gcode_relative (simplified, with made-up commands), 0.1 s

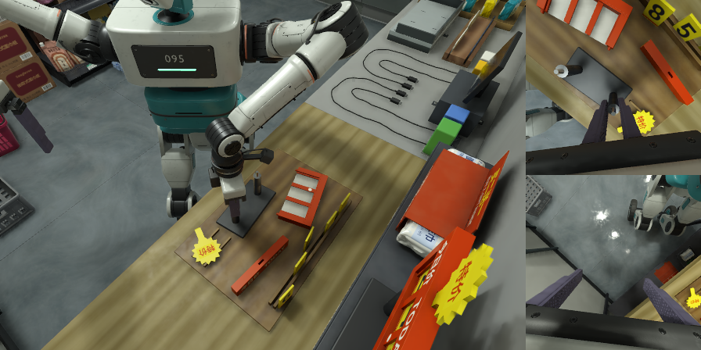R 381 -335 260, 0 0 -100, 0 100 0, 128. L 439 150 90, 1 0 -100, 97 25 0, 22. Base. Camera 868 224 796, -60 0 -80, 0 100 0

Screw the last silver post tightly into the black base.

T2 G91 G1 X0.6 Y-0.1 Z0.0 A0.0 B0.0 C-10.9 S20.9
